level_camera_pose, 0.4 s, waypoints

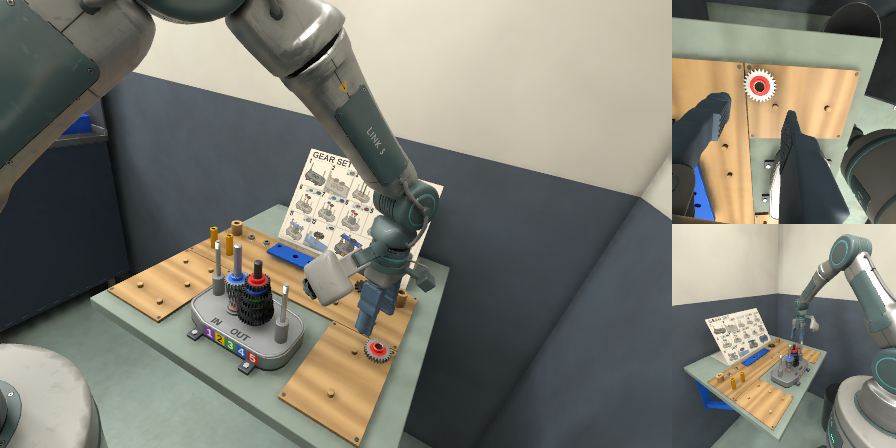R 121 413 422, -5 100 -6, -64 -8 -77, 63. Base. Camera 503, 7 45 89, 99 -16 0
R530603355495600494436492423063 B500500500

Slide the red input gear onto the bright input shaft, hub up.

R536617355495600494438492422063
